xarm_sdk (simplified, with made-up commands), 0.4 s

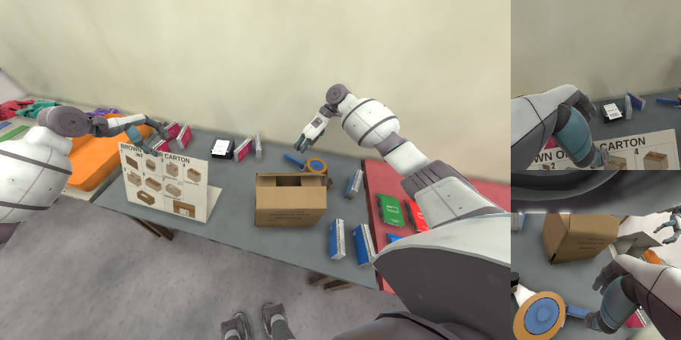R 660 -421 170, 16 -1 -99, -36 93 -7, 49, tips 21 23 153, 30 93 154, 6 93 154. L 693 219 307, -11 -43 -90, -93 36 -6, 70, tips 22 -13 153, 30 -103 154, 6 -103 155. Base. Head -14 52. Camera 120 -19 768, 60 -15 -78, -25 -97 0
right.set_servo_cartesian([660.3, -421.3, 169.7, -176.1, 8.1, -158.6])
right.set_gripper_position(352)
right.move_thumb(21.3, 23.3, 153.3)
right.move_index(30.1, 92.7, 154.3)
right.move_middle(5.8, 93.2, 154.5)
left.set_servo_cartesian([693.2, 218.9, 307.2, -176.0, -26.1, -112.7])
left.set_gripper_position(498)
left.move_thumb(21.6, -12.7, 153.0)
left.move_index(29.7, -102.9, 154.4)
left.move_middle(5.8, -102.8, 154.6)
base.move(0.0, 0.0, 0.0)
head.move(-14.4, 51.7)

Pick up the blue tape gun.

right.set_servo_cartesian([676.9, -412.3, 137.2, -174.2, 8.1, -144.9])
right.set_gripper_position(351)
right.move_thumb(21.3, 23.4, 153.1)
right.move_index(30.1, 92.8, 154.3)
right.move_middle(5.7, 93.0, 154.4)
left.set_servo_cartesian([693.2, 219.1, 307.2, -176.0, -26.2, -112.7])
left.move_thumb(21.5, -12.9, 153.0)
left.move_index(29.5, -102.9, 154.4)
left.move_middle(5.8, -103.1, 154.6)
base.move(-0.1, -0.1, 0.0)
head.move(-14.5, 51.7)
